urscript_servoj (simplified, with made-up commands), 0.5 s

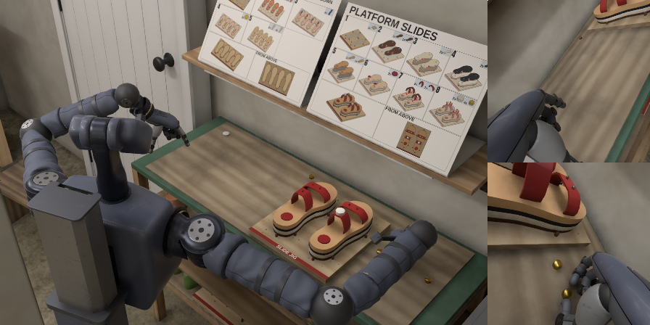R joints 111 105 -105 81 111 -69 -50, 377 -636 808, 0 0 -100, 92 38 0, 13, tips 18 27 106, 17 66 107, 6 43 74, -10 40 66, -21 39 59. L joints 85 48 -64 114 86 -76 16, 492 110 921, 0 0 -100, -64 77 0, 72, tips 15 12 123, 15 -105 123, 6 -43 74, -10 -41 66, -22 -39 60. Torso joints 511. Base. Camera -837 -717 1991, 74 32 -59, 39 -92 -1
right: servoj([1.9318, 1.8329, -1.8309, 1.4185, 1.9440, -1.2006, -0.8720])
right: rq_move(221)
right: set_thumb([0.018, 0.027, 0.106])
right: set_index([0.017, 0.066, 0.107])
right: set_middle([0.006, 0.043, 0.074])
right: set_ring([-0.010, 0.040, 0.066])
right: set_little([-0.021, 0.039, 0.059])
left: servoj([1.4794, 0.8307, -1.1110, 1.9925, 1.4987, -1.3317, 0.2813])
left: rq_move(65)
left: set_thumb([0.015, 0.012, 0.123])
left: set_index([0.015, -0.105, 0.123])
left: set_middle([0.006, -0.043, 0.074])
left: set_ring([-0.010, -0.041, 0.066])
left: set_little([-0.022, -0.039, 0.060])
set_torso([0.511])
set_base([0.000, 0.000, 0.0000])

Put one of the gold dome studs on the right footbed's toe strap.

right: servoj([1.9295, 1.8336, -1.8392, 1.4181, 1.9485, -1.1904, -0.8779])
right: rq_move(248)
right: set_thumb([0.018, 0.033, 0.106])
right: set_index([0.018, 0.057, 0.108])
right: set_ring([-0.010, 0.040, 0.065])
right: set_little([-0.021, 0.038, 0.058])
left: set_thumb([0.015, 0.013, 0.123])
left: set_middle([0.006, -0.044, 0.074])
left: set_little([-0.021, -0.039, 0.060])
set_base([0.000, 0.000, 0.0002])
